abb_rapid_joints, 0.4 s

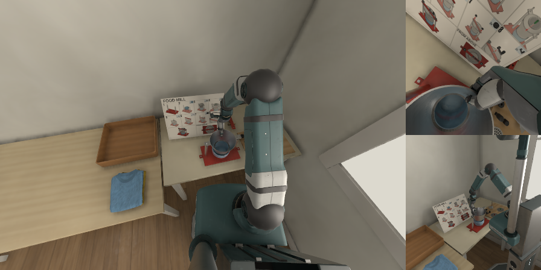R joints -7 42 103 37 1, 503 71 133, -63 -6 -78, 77 8 -63, 0, tips 15 40 124, 20 53 125, 4 53 125. Torso joints 744. Base. Head 2 56. Camera 11 175 863, 55 2 -83, 3 -100 0
MoveAbsJ [-7.0,42.0,102.8,37.2,1.4], vmax, fine, tool0;
g_MoveTo 0.0;
Set_thumb [15.2,39.5,123.7];
Set_index [20.5,52.9,124.7];
Set_middle [3.6,52.6,124.9];
Set_torso [744.1];
Set_base [0.0,0.0,0.0];
Set_head [1.6,56.4];

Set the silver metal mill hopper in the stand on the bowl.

MoveAbsJ [-7.0,43.2,102.3,36.6,1.5], vmax, fine, tool0;
Set_thumb [15.5,55.6,117.6];
Set_index [19.9,42.5,120.4];
Set_middle [4.6,46.3,121.9];
